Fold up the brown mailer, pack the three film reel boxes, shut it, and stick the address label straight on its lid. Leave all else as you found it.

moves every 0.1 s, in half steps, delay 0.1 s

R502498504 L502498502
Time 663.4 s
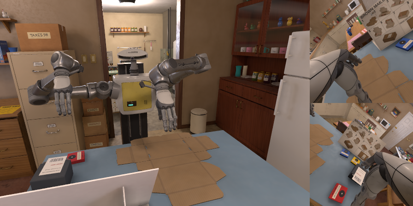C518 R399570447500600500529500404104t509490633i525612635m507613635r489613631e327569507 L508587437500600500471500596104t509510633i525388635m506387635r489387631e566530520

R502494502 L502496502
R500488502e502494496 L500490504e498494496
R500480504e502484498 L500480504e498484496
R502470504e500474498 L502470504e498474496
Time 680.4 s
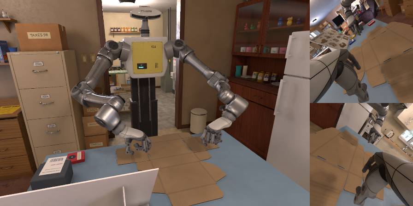C518 R480620429511599501599489508029t515520622i517582623m507547580r489543571e398565493 L566620444491599496591510541028t515480622i517418623m506453580r489457571e601561540

hold
hold
hold
R498526506 L493526504
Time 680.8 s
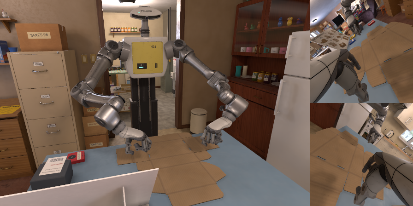C518 R480620429511599501599489508029t515520622i517582623m507547580r489543571e398565493 L566620444491599496591510541028t515480622i517418623m506453580r489457571e601561540

R498556508 L488554505
R500570508 L488570505
R502564507 L491564504
R502544507 L493546504
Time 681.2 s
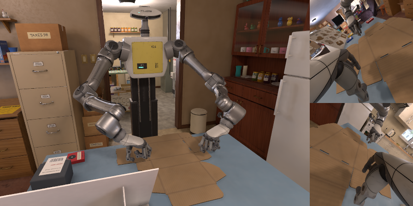C518 R480633430511599501599489508029t515520622i517582623m507547580r489543571e402570496 L564634444490599496591511541028t515480622i517418623m506453580r489457571e595565538

R503522505 L495522505
R501512504 L497512503
R501512504 L497510503
L497510503
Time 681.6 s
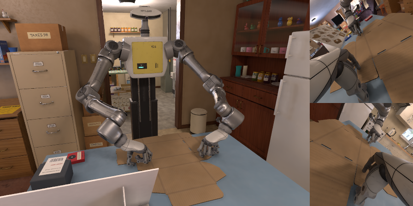C518 R480637430511599500599489508029t515520621i517582623m507547580r489543571e404571496 L563637444491599495591510541029t515480621i517418623m506453580r489457571e593566538

Lt500500502
hold
Lt500501503
R503506503t500499502
R509504504 L491506502
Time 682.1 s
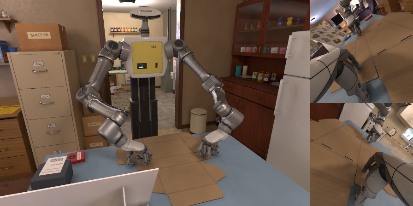C518 R480637430510599500599490508029t515519621i517582623m507547580r489543571e405571496 L563637444492600496591510541029t515481621i517418623m506453580r489457571e593566537

R515504506 L484506500t500501503
R521502508t500501502 L480506497
R521502508 L480504497t500497502
Rt500502502 L485506500
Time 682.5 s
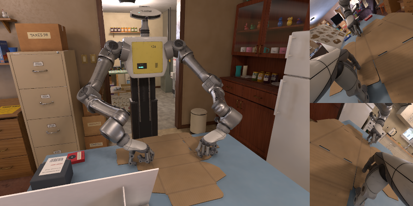C518 R484636431510600500599490508034t514515622i517582623m507547580r489543571e406571496 L561636443492600496591509541034t514486623i517418623m506453580r489457571e592566537

R507502504t501504501 L489506501t501494501
R505494503t501506501 L491498502t501492501
R503486503t501508501 L491488502t502490501
R505480503t501509500 L491480502t502489500
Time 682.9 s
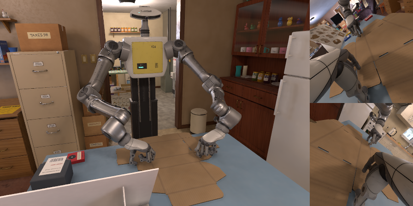C518 R484635431510600501599490508034t514514624i517582623m507547580r489543571e405571496 L560635443492600496591509541034t513486624i517418623m506453580r489457571e592566537

R507474506t502510499 L491474502t502489499
R509470506t502511498 L489472501t502488498
R511470507501500496500t502512497 L487470501499500504500t503487497
R519462507502500492500t503514497 L480460499498500508500t503486497
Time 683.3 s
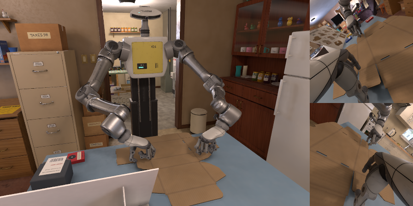C518 R485630431511599501599489508035t514514624i517582623m507547580r489543571e403570495 L559630443490599495591511541034t514485624i517418623m506453580r489457571e594565538

R529452510501500488500t503514497 L470452496495500513500t503485496
R540450513502500484500t503516497 L458452493494500515500
R548460515502500484500t503517497 L451462491494500515500t503484497
R556478517502500484500 L443480489494498515500t503485498
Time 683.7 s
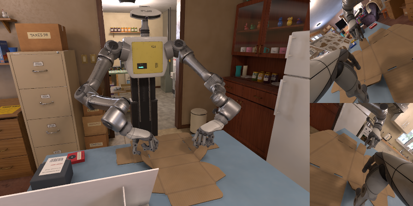C518 R493619433520598501598480508023t516525620i517582623m507547580r489543571e403569495 L551619441482598491589520540023t516474620i517418623m506453580r489457571e595565538

R558496517502500484500t502510499 L441496489494498515500
R557510519503500480500t500502501 L443512489493500517500t500498502
R553520518502500478500t499496502 L447522490491500520500t499504503
R545532516500500475500t499493503 L453532492490500524500t498509503
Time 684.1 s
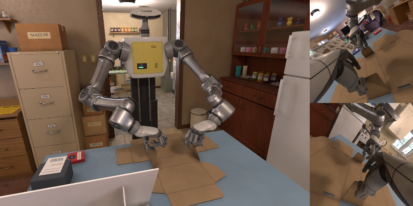C518 R503621436531595503595469508018t517531619i517582623m507547580r489543571e409574497 L541622438472595487587531539017t517469620i517418623m506453580r489457571e589569537

R540538515501500471500t499492503 L456536493487500526500t498509502
R530544512502500469500t499492502 L468544496487500527500t499509501
R520548509502500469500t499493501 L478548498487498526500t499508501
R511534507501500480500t499494501 L487532501492498516500t499506501
